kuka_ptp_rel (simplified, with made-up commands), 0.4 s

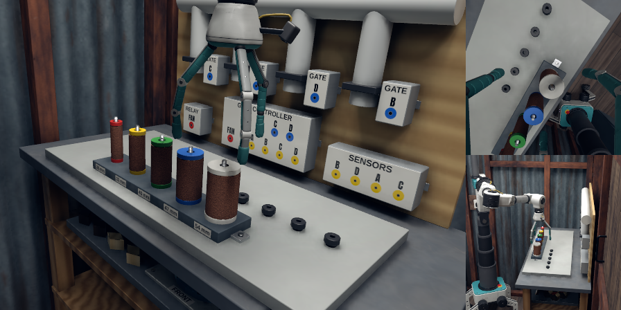R joints 63 101 -73 134 87 -80 -119, 331 -482 1026, 0 0 -100, -89 46 0, 152, tips 0 -83 200, 71 41 200, -71 42 200. Torso joints 468. Base. Camera -221 -640 1196, 91 24 -32, 28 -96 7

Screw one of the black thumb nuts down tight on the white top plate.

PTP_REL {A1 0.08, A2 -6.54, A3 1.98, A4 -3.88, A5 -0.49, A6 -3.04, A7 2.17}
GRIP(117.2)
SET_thumb({thumb_x 0.0, thumb_y 16.4, thumb_z 0.8})
SET_index({index_x -13.5, index_y -8.2, index_z 0.7})
SET_middle({middle_x 13.3, middle_y -8.2, middle_z 0.7})
